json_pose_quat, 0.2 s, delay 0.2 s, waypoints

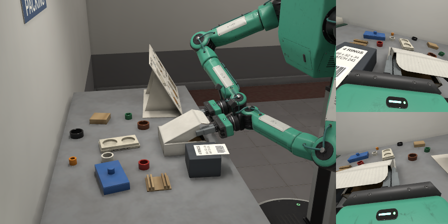R 535 -80 888, 98 0 -21, 0 -100 0, 2. L 536 72 887, 98 0 -20, 1 -100 1, 2. Base. Camera 841 1317 1494, -14 -92 -38, -99 16 -2
{"right": {"position": [0.535, -0.080, 0.888], "rotation": [0.002, -0.779, -0.001, -0.627], "gripper": 0.002}, "left": {"position": [0.536, 0.072, 0.887], "rotation": [0.002, 0.776, 0.007, 0.631], "gripper": 0.002}, "base": [0.000, 0.000, 0.000]}

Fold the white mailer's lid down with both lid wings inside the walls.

{"right": {"position": [0.533, -0.079, 0.882], "rotation": [-0.001, -0.774, -0.008, -0.633], "gripper": 0.000}, "left": {"position": [0.536, 0.070, 0.881], "rotation": [-0.003, 0.768, -0.003, 0.640], "gripper": 0.000}}
